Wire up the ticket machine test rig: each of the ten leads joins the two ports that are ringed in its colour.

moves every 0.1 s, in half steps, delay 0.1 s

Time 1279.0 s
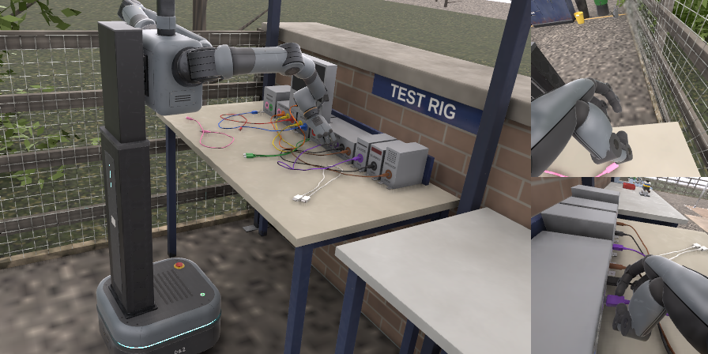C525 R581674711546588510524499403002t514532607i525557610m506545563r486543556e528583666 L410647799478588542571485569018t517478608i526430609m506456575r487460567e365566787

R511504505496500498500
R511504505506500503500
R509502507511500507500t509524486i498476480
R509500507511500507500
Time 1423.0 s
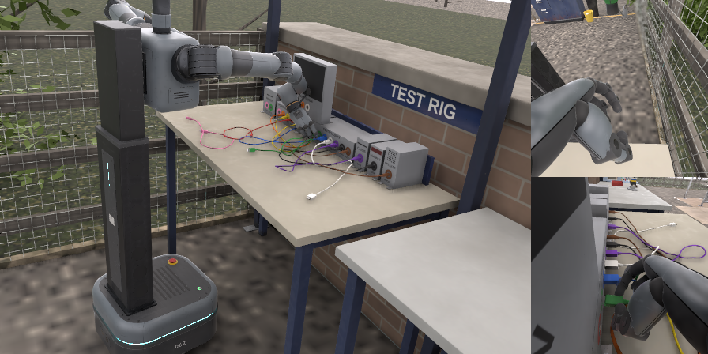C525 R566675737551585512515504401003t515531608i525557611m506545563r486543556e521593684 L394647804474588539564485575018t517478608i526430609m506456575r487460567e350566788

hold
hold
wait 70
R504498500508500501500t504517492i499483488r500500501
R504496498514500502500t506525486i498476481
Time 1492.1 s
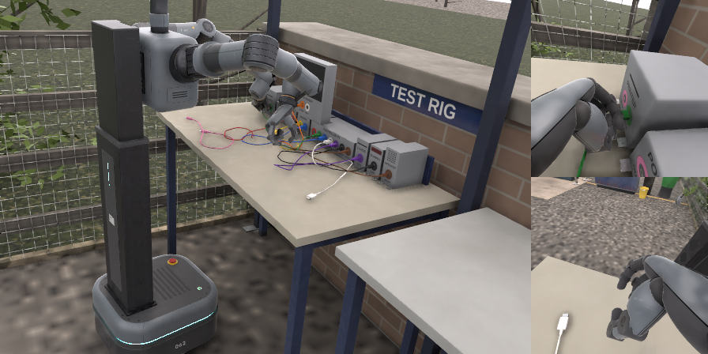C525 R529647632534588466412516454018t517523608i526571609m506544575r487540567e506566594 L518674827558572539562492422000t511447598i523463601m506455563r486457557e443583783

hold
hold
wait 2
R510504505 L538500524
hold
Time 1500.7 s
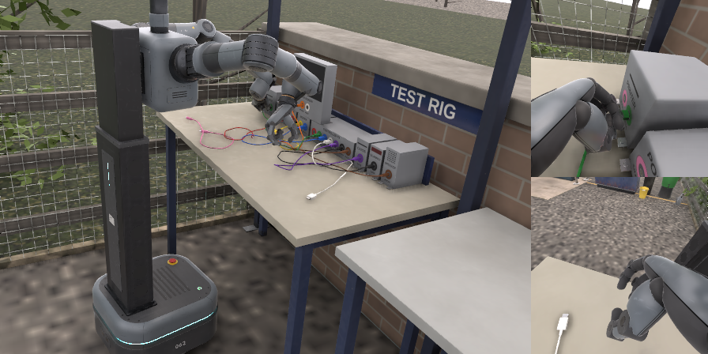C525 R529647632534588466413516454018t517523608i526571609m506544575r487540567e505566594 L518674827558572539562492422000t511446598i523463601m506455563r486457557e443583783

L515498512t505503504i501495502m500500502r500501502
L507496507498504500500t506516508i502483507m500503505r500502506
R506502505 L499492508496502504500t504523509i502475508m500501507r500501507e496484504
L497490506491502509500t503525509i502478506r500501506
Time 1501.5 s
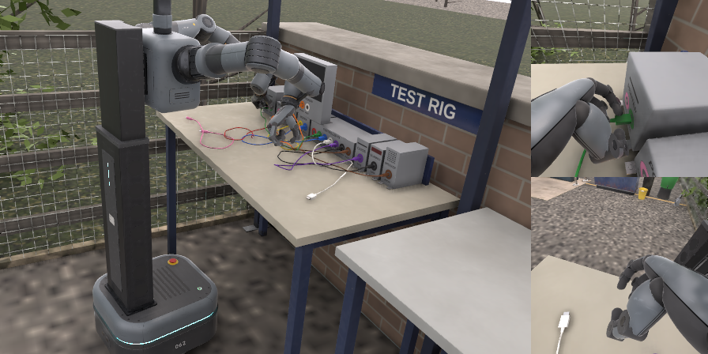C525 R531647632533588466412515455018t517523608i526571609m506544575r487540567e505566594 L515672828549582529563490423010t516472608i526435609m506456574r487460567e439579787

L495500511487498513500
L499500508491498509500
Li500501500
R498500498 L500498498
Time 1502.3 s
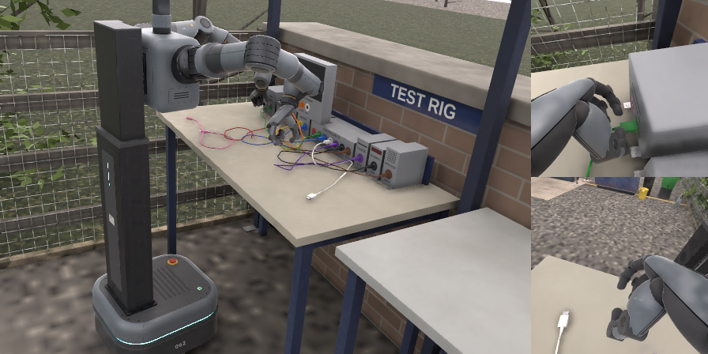C525 R531647633533588466412515454018t517523608i526571609m506544575r487540567e505566594 L514672830542588523566488426009t517471607i525436609m506456575r487460567e438581787

L493504491501502508500t500501500
L493504491501500510500
L493506493501498510500
L494508495
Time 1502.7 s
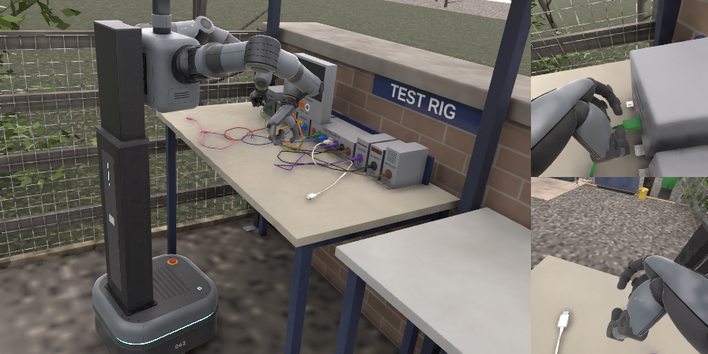C525 R531647633533588466412515454018t517523608i526571609m506544575r487540567e505566594 L512673828536590523566493425010t517472607i526435609m506456575r487460567e439581786

L498508498500500502500
hold
hold
hold
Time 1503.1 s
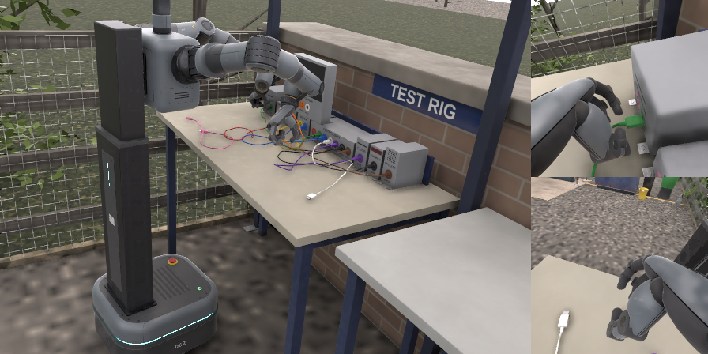C525 R531647633533588466412515454018t517523608i526571609m506544575r487540567e505566594 L512675828535591523566494425010t517472607i526435609m506456575r487460567e440582786

Lt500495500i499505500
hold
Li499505500
Li499505500
Li499505500
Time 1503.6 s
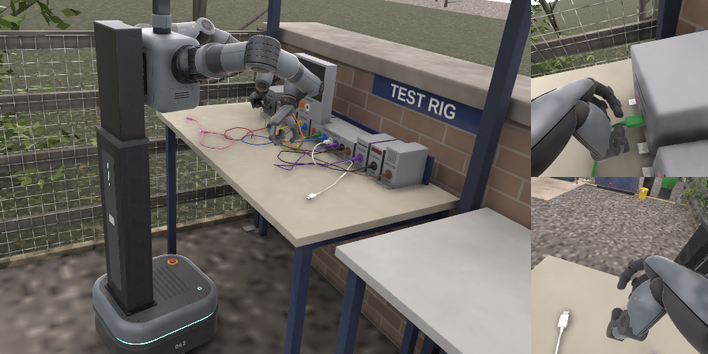C525 R531647633533588466412515454018t517523608i526571609m506544575r487540567e505566594 L512675828535591523566494425003t517468607i525441609m506456575r487460567e440582786

Lt500498500i499505500
Lt500497500i499505500
Lt500496500i499505500
Lt500496500
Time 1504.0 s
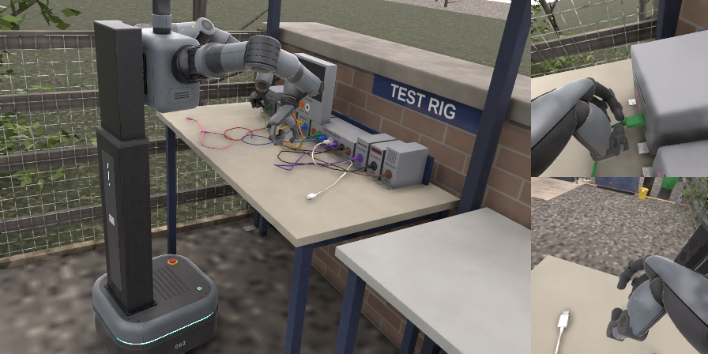C525 R531647633533588466412515454018t517523608i526571609m506544575r487540567e505566594 L512675828535591523566494425000t517465608i524447609m506456575r487460567e440582786

Lt500496500i500500499
Lt501495497i500506496m500500499r500500499
Lt502490494i499511492m500500497r500500497
Lt503486491i499516489
Lm500500497r500500497
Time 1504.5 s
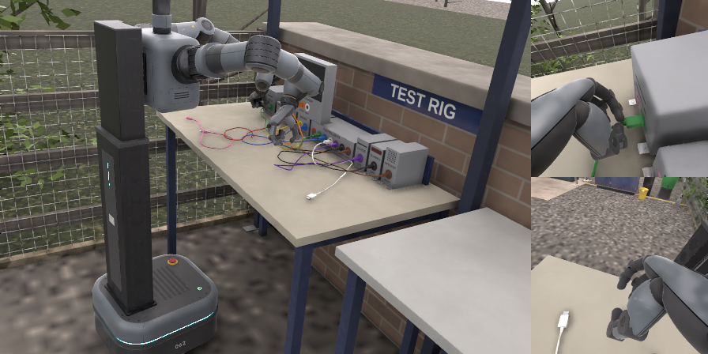C525 R531647633533588466412515454018t517523608i526571609m506544575r487540567e505566594 L512675828535591523566494425000t517464608i524448609m506456573r487460565e440582786

L502500500t503485491m500500497r500500497
R500500498 L506502501m500500497r500500497
L508502501m500500497r500500497
L512500503
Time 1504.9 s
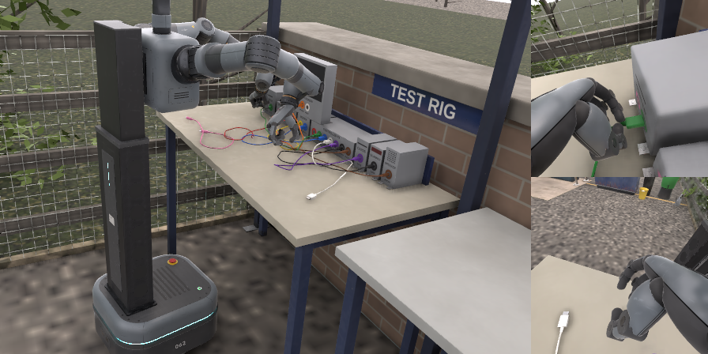C525 R530647633533588466412515454018t517523608i526571609m506544575r487540567e505566594 L512675828534591523566494426000t516464608i524448609m506456569r487460561e440582786

L516500504m500500497r500499497
L518500504
L522500504m500500497r500499498
R504502500 L526500505
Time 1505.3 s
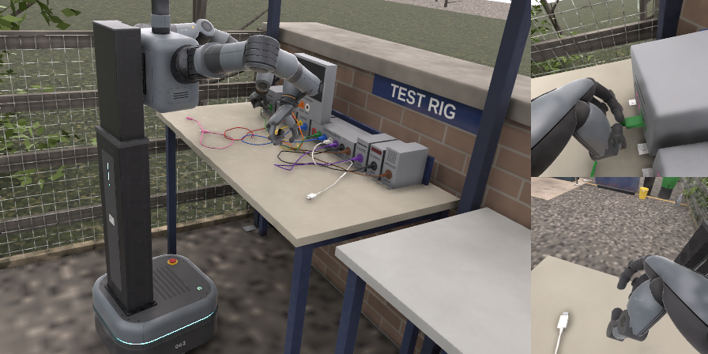C525 R530647633533588466413515454018t517523608i526571609m506544575r487540567e505566594 L512675828534591523567494426000t515463608i524448609m506456566r487459558e440584785

L527500507t505485492m500499498r500499499
L531500507
L533502508
hold
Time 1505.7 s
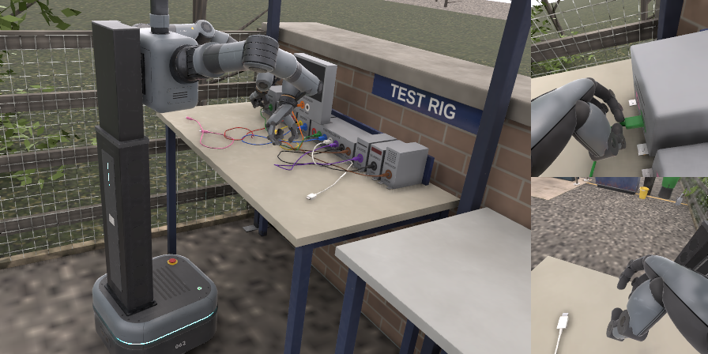C525 R529647632534588466413516454018t517523608i526571609m506544575r487540567e505566594 L512675828534591524567494426000t515463607i524448608m506455564r486458557e441585784

R510504503
L533502508
hold
L529500507
L522500504
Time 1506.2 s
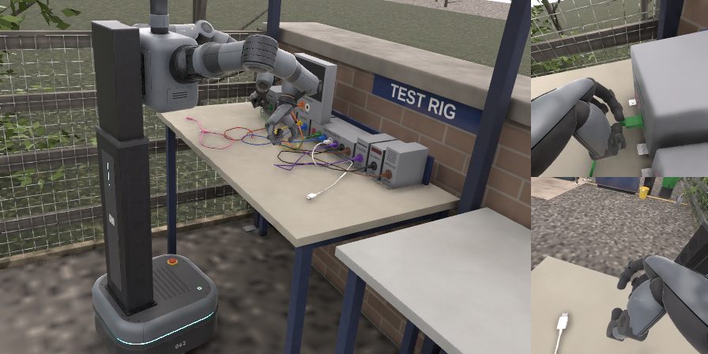C525 R529647632534588466413516454018t517523608i526571609m506544575r487540567e505566594 L512675828534591524567494426000t515463607i524448608m506455564r486458557e441584784

L516500502
L510500501
L506500499
L504500498
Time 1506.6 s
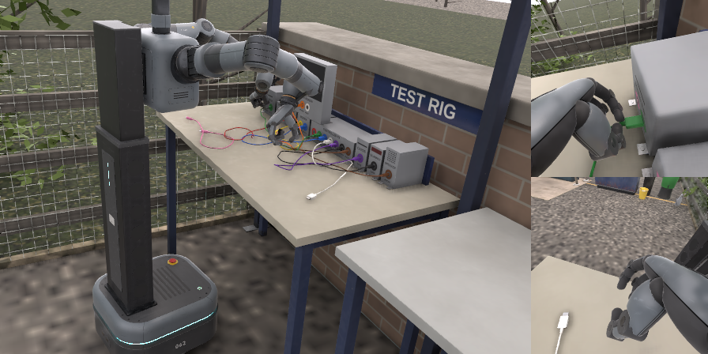C525 R530647632533588466412515454018t517523608i526571609m506544575r487540567e505566593 L512675828535591524567494426000t515463608i524448609m506455564r486458557e440583786

R504502502 L502500498
L500500498
hold
R500500500 L500500498
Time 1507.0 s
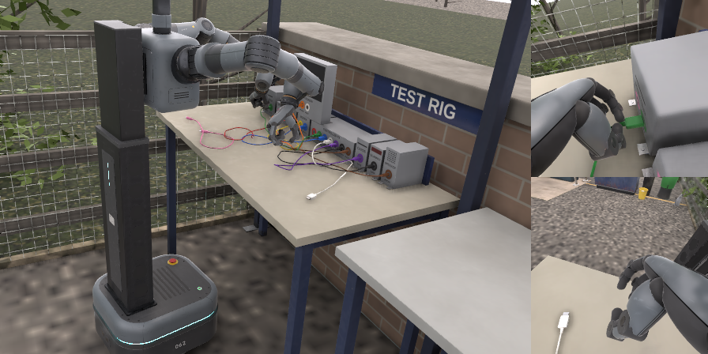C525 R531647633533588466412515454018t517523608i526571609m506544575r487540567e505566593 L512675828535591523566494425000t515463608i524448609m506455564r486458557e440582786

hold
hold
hold
R500500500
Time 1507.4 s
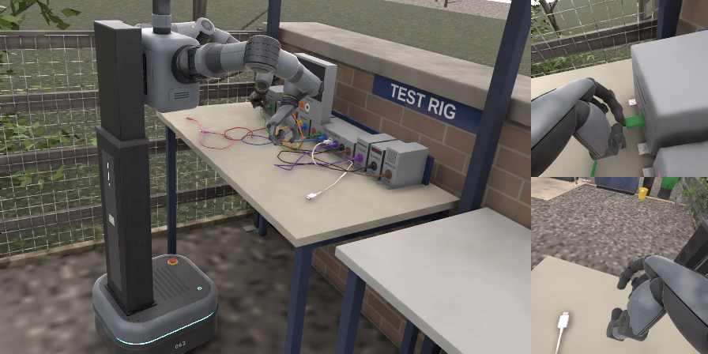C525 R531647633533588466412515454018t517523608i526571609m506544575r487540567e505566594 L511675828535591523566494425000t515463608i524449609m506455564r486458557e440582786

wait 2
L500500498
R500500498 L502500498t504486492i499513492
Lt504488493i499512493m500500499r500499499
Lt504486492i499513491
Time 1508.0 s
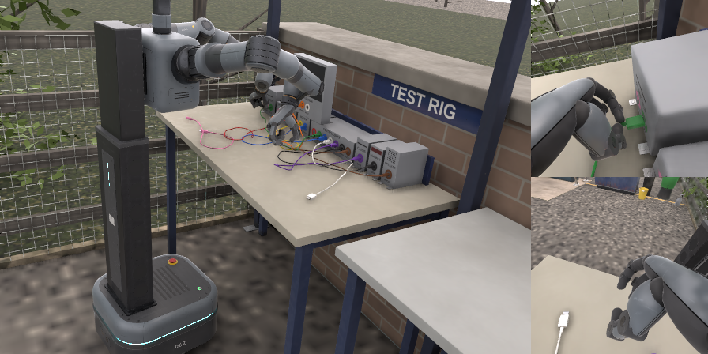C525 R531647633533588466412515454018t517523608i526571609m506544575r487540567e505566594 L511675828534591523566494425000t515463608i524449609m506455564r486458557e440582786

L500500498t505484490i499515489
L498500498t505483490
hold
hold
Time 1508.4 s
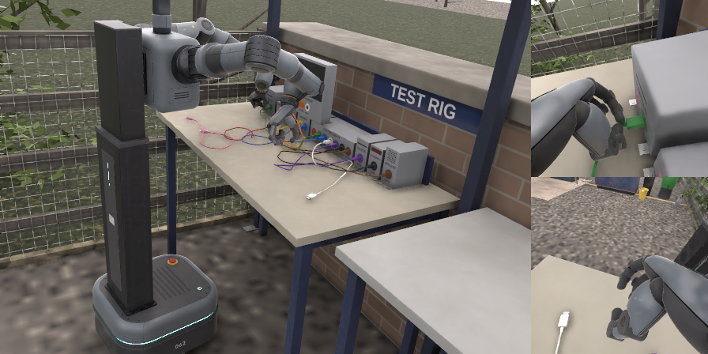C525 R531647633533588466412515454018t517523608i526571609m506544575r487540567e505566594 L511675828535591523566494425000t515463609i524449609m506455563r486457556e439582786

hold
L498500496
hold
Lm500500501
Lt504489493i499509493m500501503r500501503
Lt503500497i501496498m500502507r500501505
Lt502507500i501488500m500500508r500502508
L496498498t501509501i501486501m500499507
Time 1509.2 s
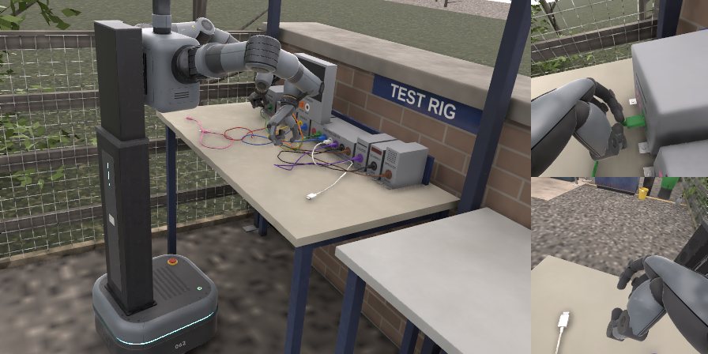C525 R531647633533588466412515454018t517523608i526571609m506544575r487540567e505566594 L511675827535591523566494425000t517465607i525445608m506457569r487458561e440582786

Lt500508500i501490501m500500506r500501505
Li500496500r500501503
Lt500501499
L500500502
hold
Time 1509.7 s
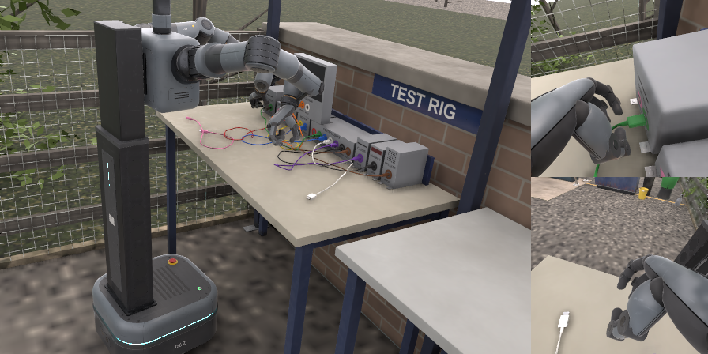C525 R531647633533588466412515454018t517523608i526571609m506544575r487540567e505566594 L511675827535591523566494425010t517472607i526435609m506457575r487460566e439581786

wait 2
L498498500i500501500
L487488493
L471474485t500502500i500498500
L453458473500506500500
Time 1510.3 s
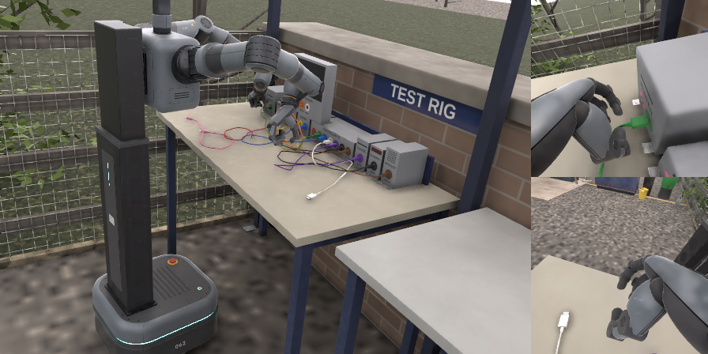C525 R531647633533588466412515454018t517523608i526571609m506544575r487540567e505566594 L508672826535591523566494425010t517472607i526435609m506457575r487460566e437577788

L436448463500514500500
L422446455498524498500
L417452449496532498500
L416460444494536499500
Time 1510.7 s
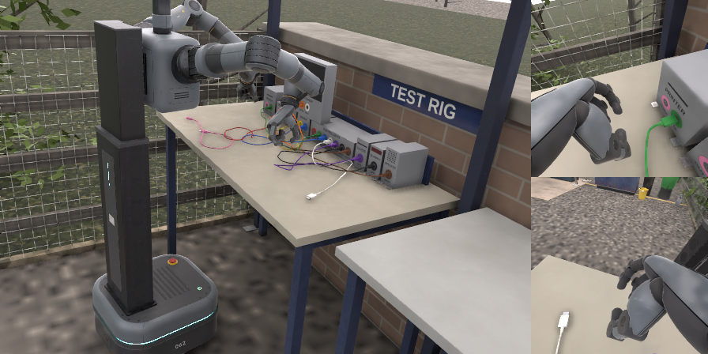C525 R531647633533588466412515454018t517523608i526571609m506544575r487540567e505566594 L492661816540590516552492415013t517474607i526433609m506457575r487460566e420560793

L418468443494540499500e389458522
L420476443494544499500e381478521
L423484447496546500500e373498516
L435490453496540500500e380512511
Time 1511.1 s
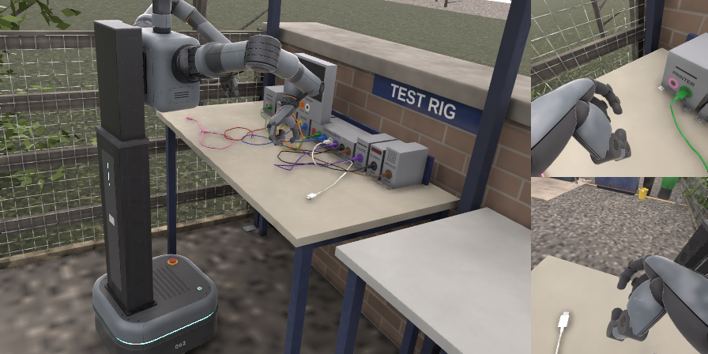C525 R531647633533588466412515454018t517523608i526571609m506544575r487540567e505566594 L475655803543590499522489403013t517474607i526433609m506457575r487460566e394554797

L448494460496534500500e397520503
L463498472496526500500e424516498
L476500481496518500500
L489500491
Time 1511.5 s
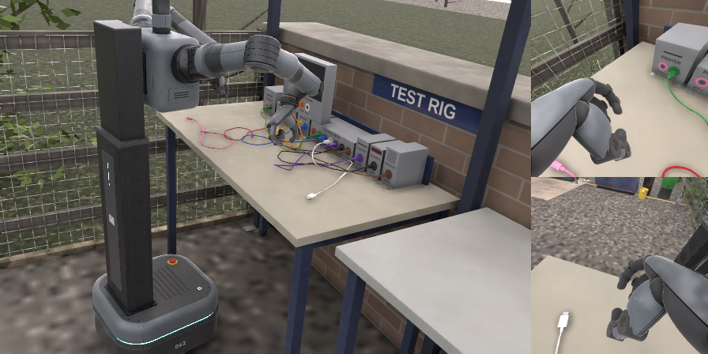C525 R531647633533588466412515454018t517523608i526571609m506544575r487540567e505566594 L466654796543590488502486401013t517474607i526433609m506457575r487460566e377558797

L496502498500502500500
hold
hold
B500500499
B500500492
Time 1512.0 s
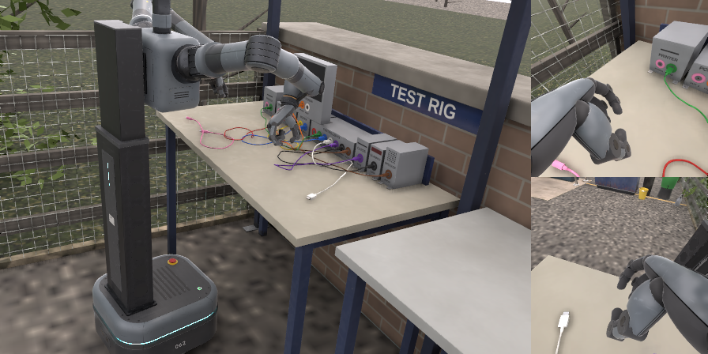C525 R531647633533588466412515454018t517523608i526571609m506544575r487540567e505566594 L466654796543590488501486401013t517474607i526433609m506457575r487460566e376558797

B500500477
R500500498 L502498500 B500500460
L504498498 B500500446
B500500437
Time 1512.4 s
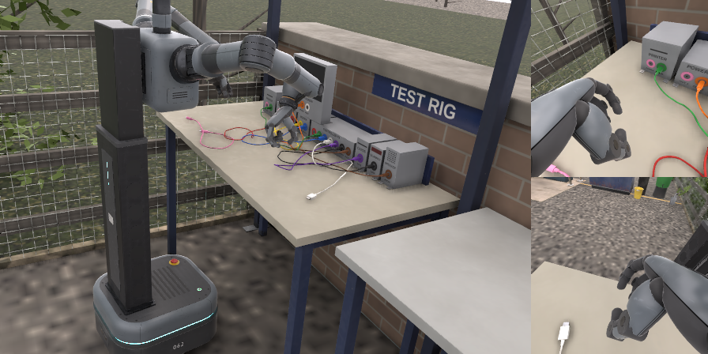C525 R527647623530588463409515462018t517523608i526571609m506544575r487540567e496566584 L475654791542590484493486401013t517474607i526433609m506457575r487460566e389558800

R498500496 L502500496 B500500431
B500500430
B500500432
B500500439
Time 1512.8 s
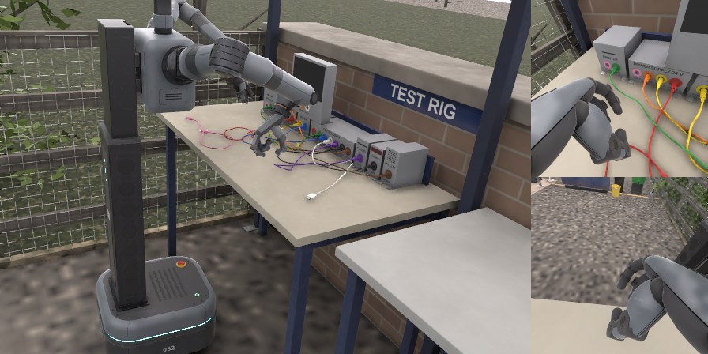C525 R513647599522588458403515481018t517523608i526571609m506544575r487540567e475566567 L498654774537590476472486405013t517474607i526433609m506457575r487460566e416558801

B500500449
L498500502 B500500462
R502500502 B500500478
L498500504
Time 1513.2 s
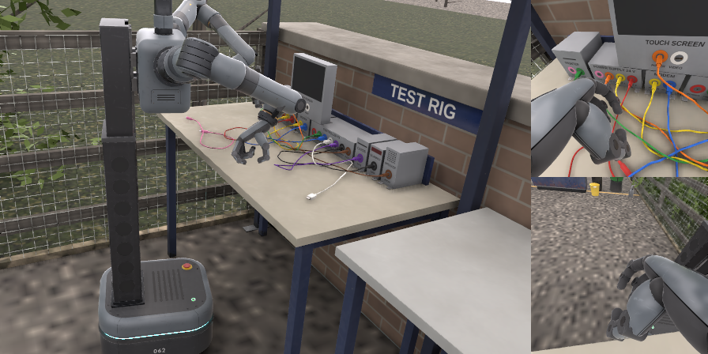C525 R501647584516588455401515496018t517523608i526571609m506544575r487540567e461566560 L511654760533590471459486410013t517474607i526433609m506457575r487460566e432558799

R502498504 L498500504
hold
R500500502
hold
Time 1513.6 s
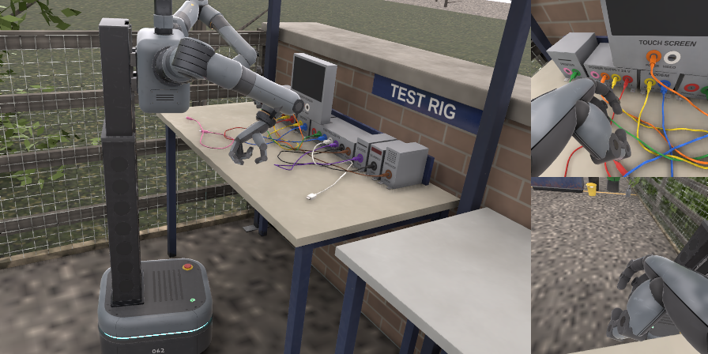C525 R501647585515588455401515496018t517523608i526571609m506544575r487540567e462566560 L511654760533590471459486410013t517474607i526433609m506457575r487460566e431558799

hold
hold
hold
L486500498500508500500
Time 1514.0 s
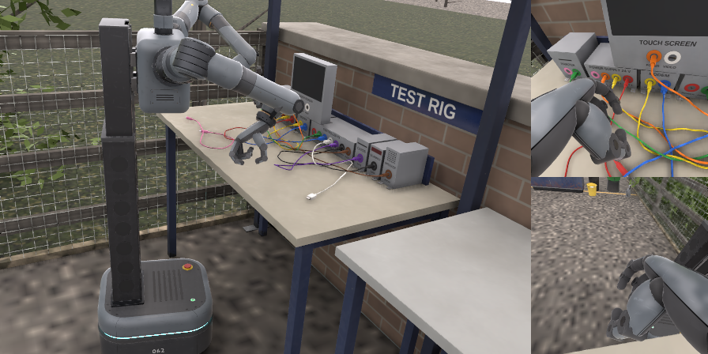C525 R501647585515588455401515496018t517523608i526571609m506544575r487540567e462566560 L511654760533590471459486410013t517474607i526433609m506457575r487460566e431558799

L468502495498520502500
L453506493496532502500e415528519
L441512489496542502500e398538517
L438522493496548504500e401532507
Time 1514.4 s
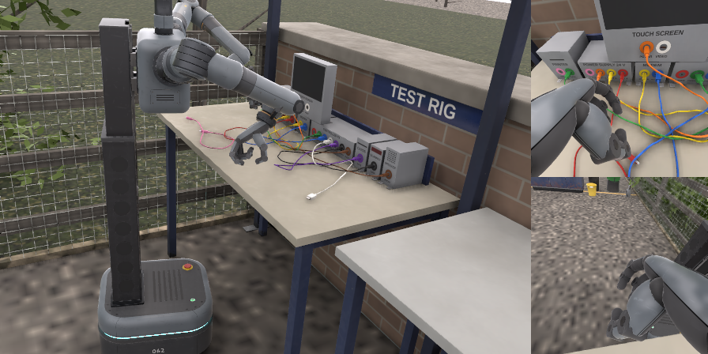C525 R501647584515588455401515496018t517523608i526571609m506544575r487540567e462566560 L504655758526589464443484419013t517474607i526433609m506457575r487460566e421561801

L448534496495554506500e426524500
L472550503495554506500
L495564511496550504500
L518570520498534502500e557514510
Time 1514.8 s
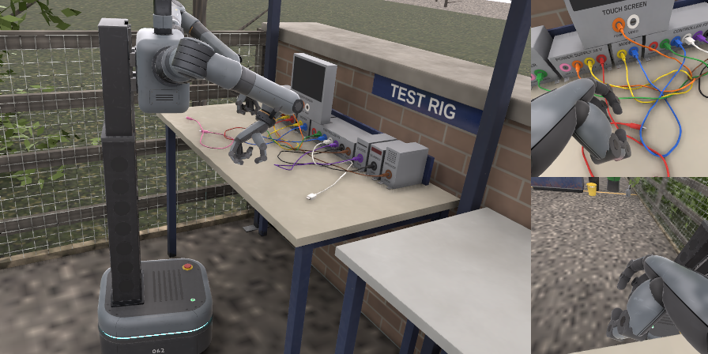C525 R501647585515588455401515496018t517523608i526571609m506544575r487540567e462566560 L494666758504588454415479452013t517474607i526433609m506457575r487460566e408567803

L533566526500518502500
L530552519498508502500
L523532513e536518502
L511514505e514512502
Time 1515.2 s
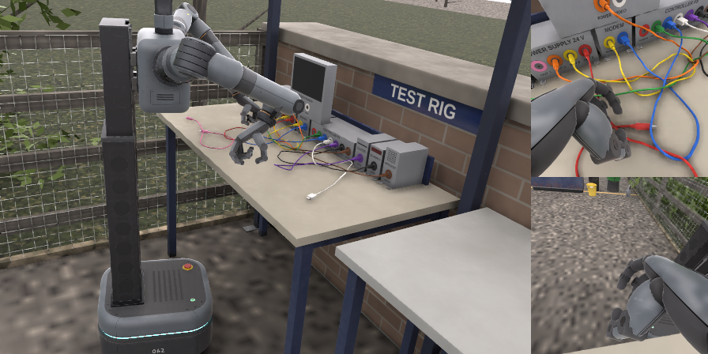C525 R501647585515588455401515496018t517523608i526571609m506544575r487540567e462566560 L500677762499588452411477460013t517474607i526433609m506457575r487460566e420570804

L502502502
hold
hold
L501502490502504500500
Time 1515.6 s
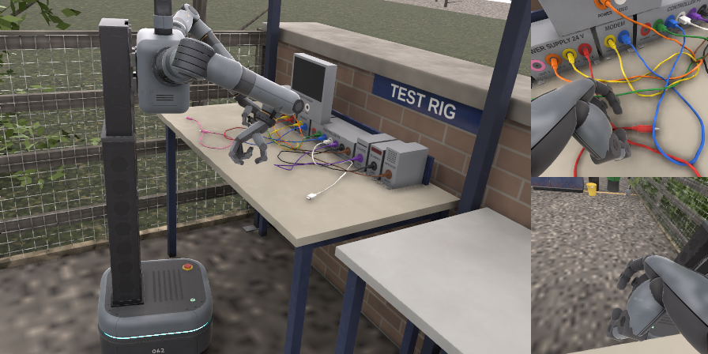C525 R501647585515588455401515496018t517523608i526571609m506544575r487540567e462566560 L500678762499588452412477459013t517474607i526433609m506457575r487460566e420571804

L504502478504506500500t501498499i500502499m500500499
L505502472506508501500t500499500i500501500
L505504470506508499500t501497499i500503499
L505508474506506501500t501494499i500505498m500500497r500500497
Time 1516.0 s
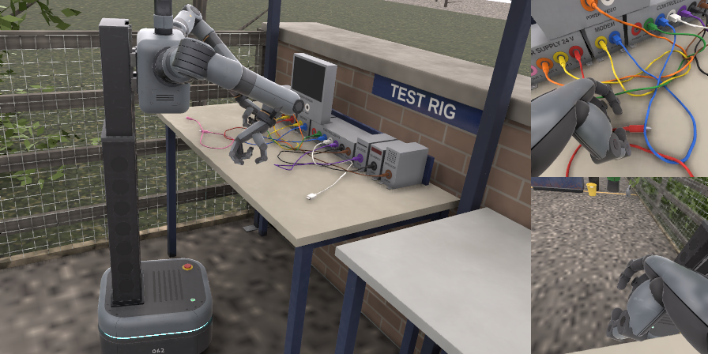C525 R501647585515588455401515496018t517523608i526571609m506544575r487540567e462566560 L501679757497590456409479463010t517472607i526435608m506457574r487460566e424572804

L504508480504506500500t500500501i500500501m500500501r500500501
L502510484r500500501
L499514490
L498516496
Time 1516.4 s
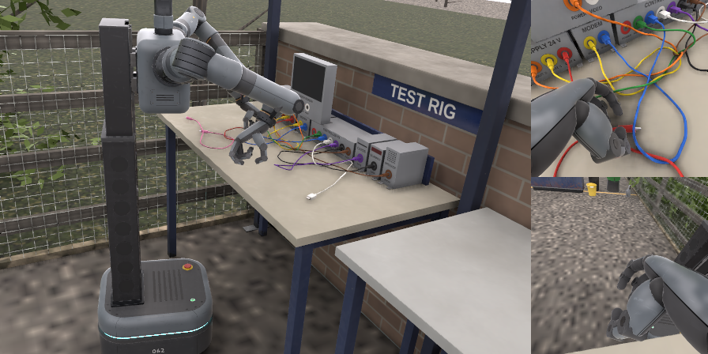C525 R501647585515588455401515496018t517523608i526571609m506544575r487540567e462566560 L501681753496590458408479465010t518472608i526435609m506457575r487460567e428573804

L500512500
L500508502
hold
L500500500
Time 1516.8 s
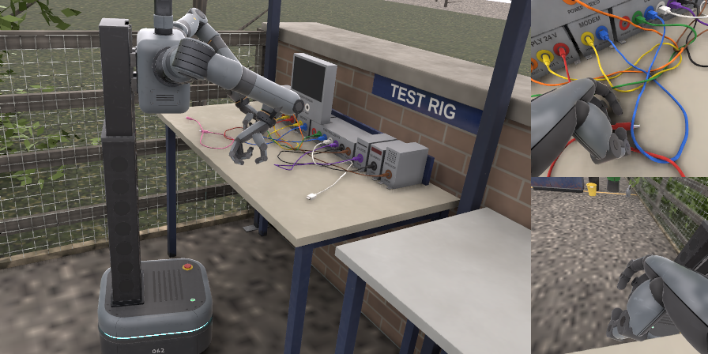C525 R501647585515588455401515496018t517523608i526571609m506544575r487540567e462566560 L501683753496590458408480465010t517472608i526435609m506457575r487460567e429574804

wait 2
L500502500
L500504500
L498506500
L500508498
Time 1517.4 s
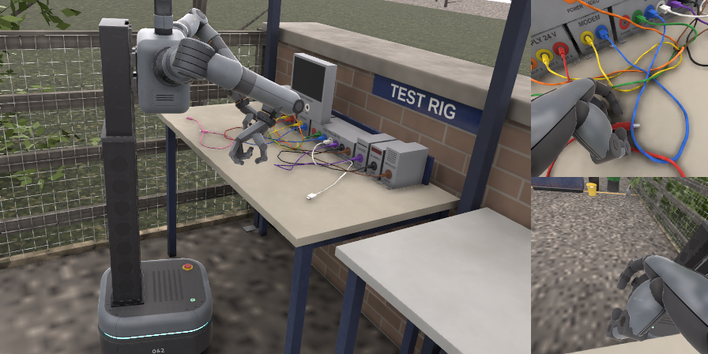C525 R501647585515588455401515496018t517523608i526571609m506544575r487540567e462566560 L501684753496590458408479465010t517472608i526435609m506457575r487460567e430575804

L500508498
L500508500
L500500500
L498498502i500498501
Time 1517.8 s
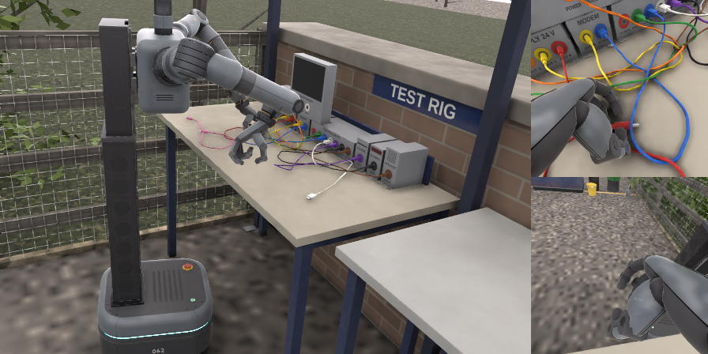C525 R501647585515588455401515496018t517523608i526571609m506544575r487540567e462566560 L501684753496591458408480465010t517472608i526436609m506457575r487460567e430576804

hold
hold
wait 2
L498502500t500497500i500502500
L498504500t500495500i500505500
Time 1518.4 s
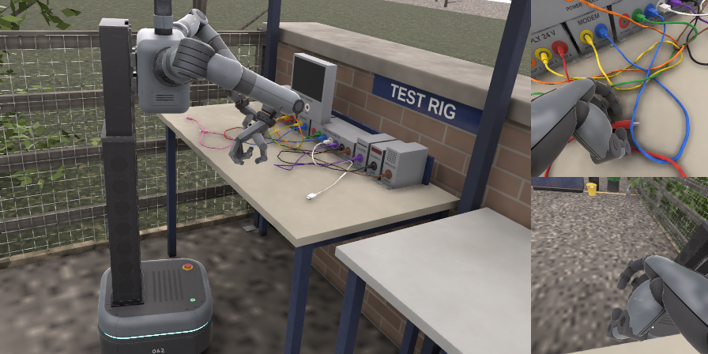C525 R501647585515588455401515496018t517523608i526571609m506544575r487540567e462566560 L501684753496591458408480465010t517472608i526435609m506457575r487460567e430575804

L496506500
L496506500i500504501
L496506502i500504501
Li500504501
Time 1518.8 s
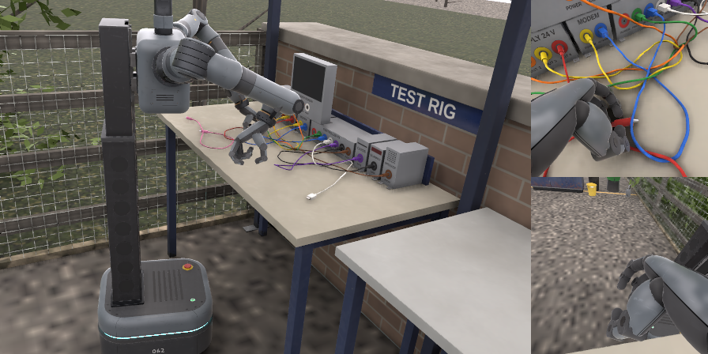C525 R501647585515588455401515496018t517523608i526571609m506544575r487540567e462566560 L501685753496591458408480465003t518468608i525440608m506457575r487460567e430576804

L498506500t500498500i500504501
L498506500t500500499i500501500
Lt501495498i500503499m500500498r500500498
Lt501492497i500506497m500500497r500500497
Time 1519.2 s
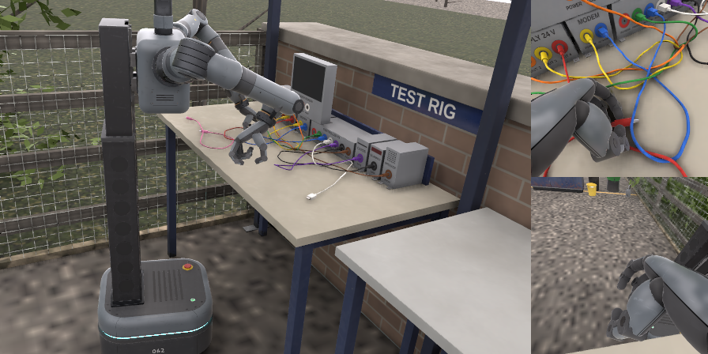C525 R501647585515588455401515496018t517523608i526571609m506544575r487540567e462566560 L501685753496591458408480465001t517468608i525444608m506457575r487460567e430576804

L498498504t501491496i500507496m500500497
L497490506m500500497r500500497
L499486510t501493497i499506497m500500497r500500497
L500486516t501496499i500504499m500500497r500500497
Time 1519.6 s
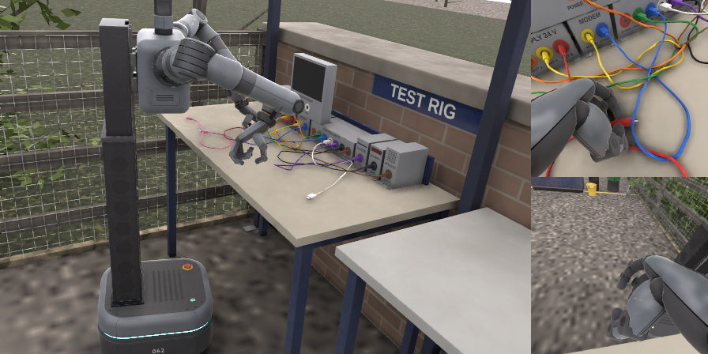C525 R501647585515588455401515496018t517523608i526571609m506544575r487540567e462566560 L501684754496591458408480465000t517466607i525444608m506457571r487460563e428574804

L500484518t501497499m500500497r500500497
L500482516m500500497r500500497
L501480512t501496499m500500497r500499498
L499480506
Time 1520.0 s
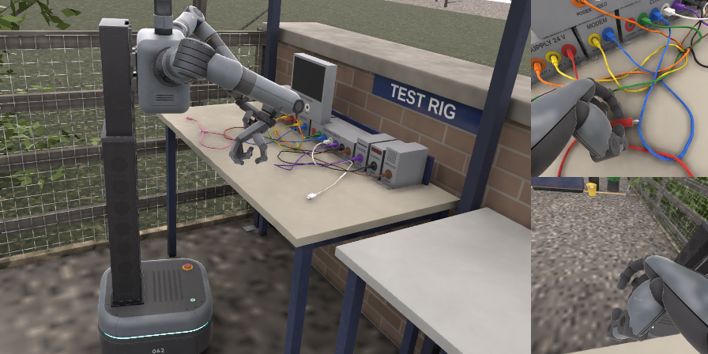C525 R501647585515588455401515496018t517523608i526571609m506544575r487540567e462566560 L501681757496591458408480465000t517466607i525444609m506456568r487460560e426572804

L500484502
L500490500m500499499r500499499
L500494500
hold
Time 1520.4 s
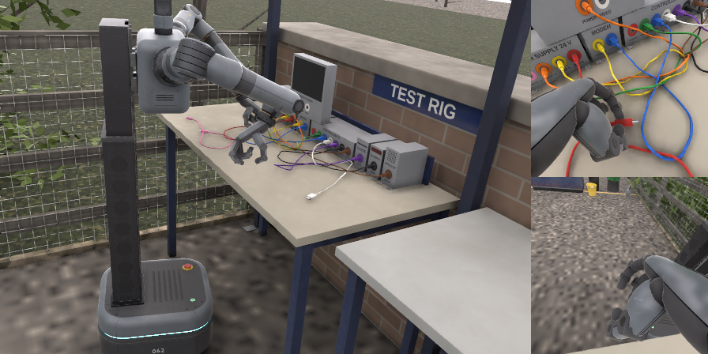C525 R501647585515588455401515496018t517523608i526571609m506544575r487540567e462566560 L501677758496590458408480465000t517466608i525444609m506456566r487458558e423571804

hold
L499496492500490500500t501495498i499505497
L500490482498480500500t501494497m500500499
L505484472496468500500i499506497r500499499
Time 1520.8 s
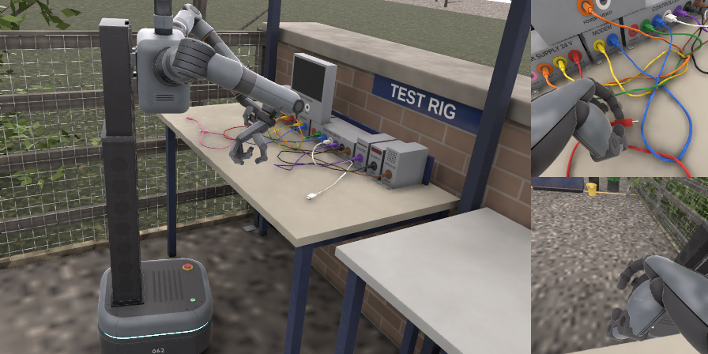C525 R501647585515588455401515496018t517523608i526571609m506544575r487540567e462566560 L501676757498590457410479461000t517466608i525444609m506456565r487458558e423571804

L506482466494456497500
L508478461493450493500t502493497m500500499
L511478459493446491500t502492497i499508496
L515480459495444491500t502491496i499509495e557516494
